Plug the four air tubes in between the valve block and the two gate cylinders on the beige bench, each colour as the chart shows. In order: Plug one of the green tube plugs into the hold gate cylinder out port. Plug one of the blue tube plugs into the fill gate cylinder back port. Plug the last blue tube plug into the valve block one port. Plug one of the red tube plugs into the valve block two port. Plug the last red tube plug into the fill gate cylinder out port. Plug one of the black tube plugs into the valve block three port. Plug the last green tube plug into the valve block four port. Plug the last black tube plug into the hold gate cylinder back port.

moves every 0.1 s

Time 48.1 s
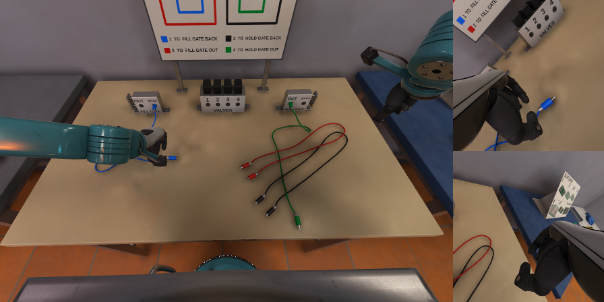C556 R594578328500600500586500552010t517529606i518565607m506544574e628537267 L451617326500600500494500400010t517471606i518435607m506457574e386538282 E499556

hold
hold
L503502500
L507504500
L511508501
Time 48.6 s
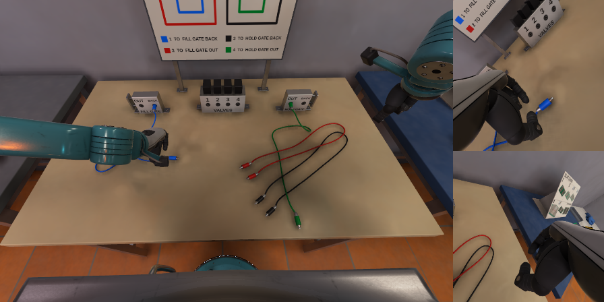C556 R594578328500600500586500552010t517529606i518565607m506544574e628537267 L453618326500600500494500400010t517471606i518435607m506457574e387539283 E499556

L513511501
L509512501
L504512500
R500500500 L501510500
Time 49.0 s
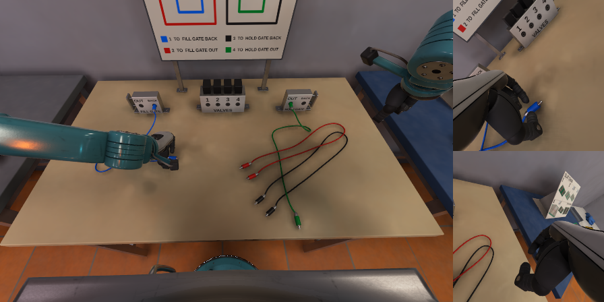C556 R594578328500600500586500552010t517529606i518565607m506544574e627537267 L456623326500600500495500400010t517471606i518435607m506457574e390542286 E499556

L500507500
L500503500
hold
hold
Lt500495500i500504501
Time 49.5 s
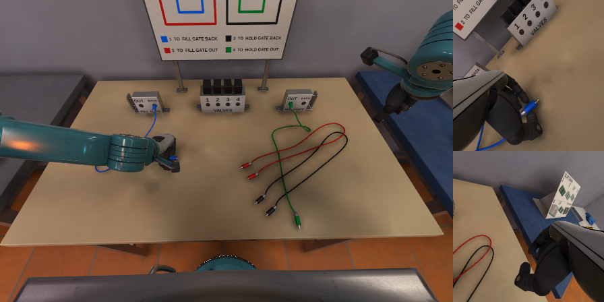C556 R594578328500600500586500552010t517529606i518565607m506544574e628537267 L457624326500600500494500400010t517471606i518435607m506457574e391544286 E499556

hold
Li500504501
Li500505500
hold
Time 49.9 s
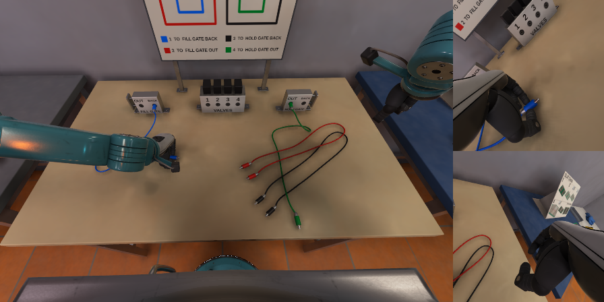C556 R594578328500600500586500552010t517529606i518565607m506544574e628537267 L457624326500600500494500400003t517466606i518440608m506457574e391543286 E499556

Lt500499500i500505500
Lt501500499i501502499
Lt502491495i502509495m500500498
Lt502484490i503514490m500500497
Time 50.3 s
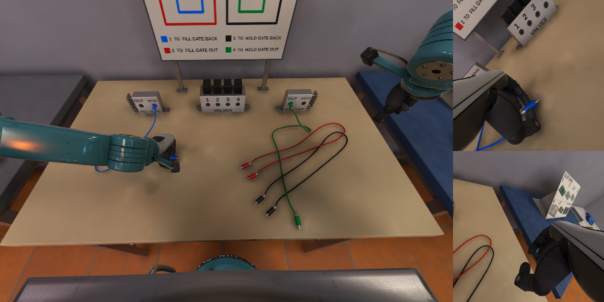C556 R594578328500600500586500552010t517529606i518565607m506544574e628537267 L457624326500600500494500400000t518465605i519443606m506457573e391544286 E499556

L500499500t502482490i503516490m500500497
L500491500500498500500i503517490m500500497
L499483500501494500500t502483491m500500497
L496479499500485500500m500500497
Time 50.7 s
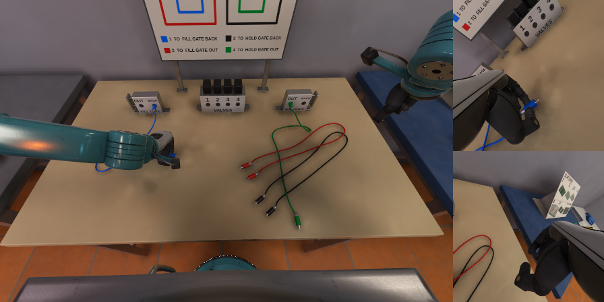C556 R594578328500600500586500552010t517529606i518565607m506544574e628537267 L456620326500600500501500400000t517464605i519443607m506456569e390542286 E499556

L492479498499477500500m500500497
L487482497499473500500
L482485497499472500500i504517488m500500497
L479489496498472500500e501495501
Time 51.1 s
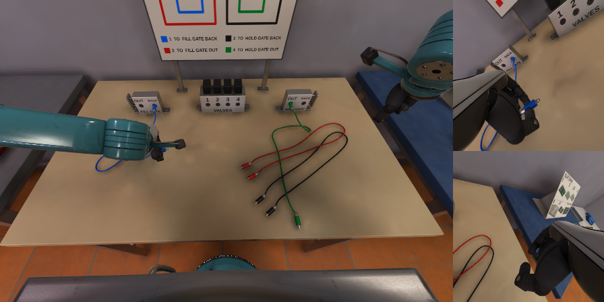C556 R594578328500600500586500552010t517529606i518565607m506544574e628537267 L450612325501600499540498408000t517463605i519443607m507456566e391541287 E499556

L478492495498472499500m500500497
L477494495498472498500
L476496495498472498500
R500500500 L476497495498472498500m500499499
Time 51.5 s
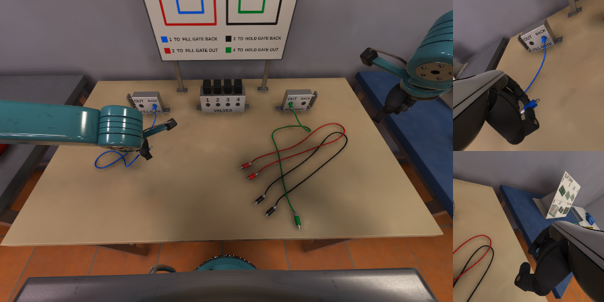C556 R594578328500600500586500552010t517529606i518565607m506544574e628537267 L440610323506600497573494432000t517463605i519443607m507456564e390540286 E499556

L477498495498472498500
L477498495498472497500
L477498495499473497500
L476499494500473497500
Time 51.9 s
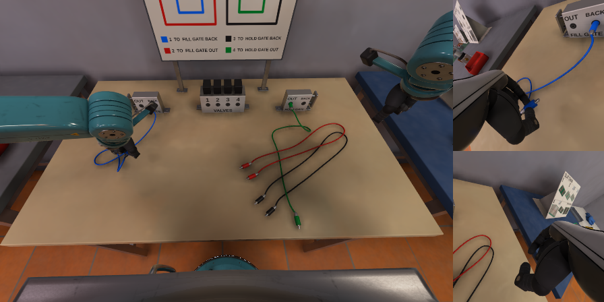C556 R594578328500600500586500552010t517529606i518565607m506544574e628537267 L430609320511599499594489467000t517463605i519443607m507455563e386541283 E499556

L476499493500472497500
L476499494500472497500
L476499494500472498500
L476499494500472498500
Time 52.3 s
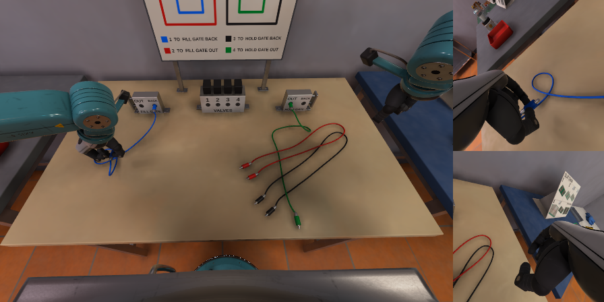C556 R594578328500600500586500552010t517529606i518565607m506544574e628537267 L420609318515599505598485508000t517463605i519443607m507455563e382542278 E499556

L477498494500472498500e491496490
L477498494500472499500
L478499495501474500500
L482499495500478500500
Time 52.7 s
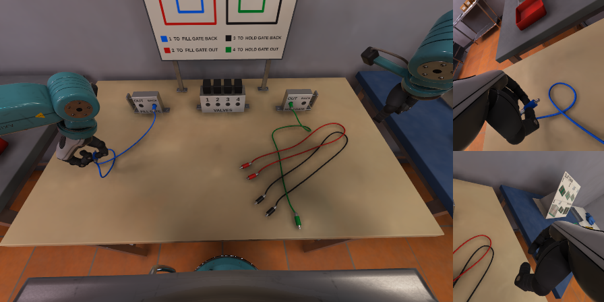C556 R594578328500600500586500552010t517529606i518565607m506544574e628537267 L411608315513598511587483546000t517463605i519443607m507455563e378541273 E499556

L487499496500484500500
L493499499500492500500t503484491
L498500500
hold
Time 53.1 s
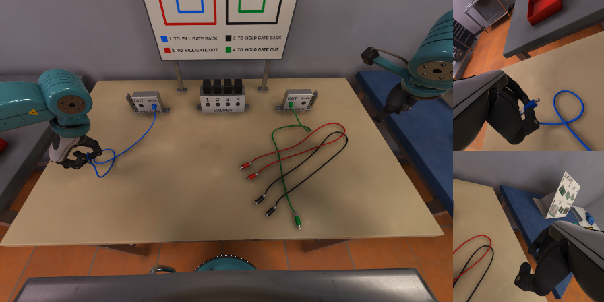C556 R594578328500600500586500552010t517529606i518565607m506544574e628537267 L408608315512598513582483555000t518463605i519443607m507455563e377541271 E499556

hold
L500500500500500500500 B500499497
B501498486
B502496472
B502493459
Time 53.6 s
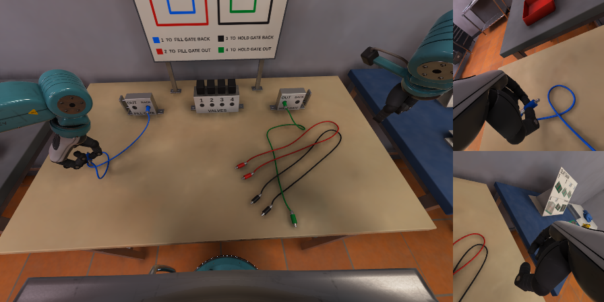C556 R594578328500600500586500552010t517529606i518565607m506544574e628537267 L408608315512598513582483555000t518463605i519443607m507455563e378541272 E499556

B502491447
B503490438
B503489432
B503488430
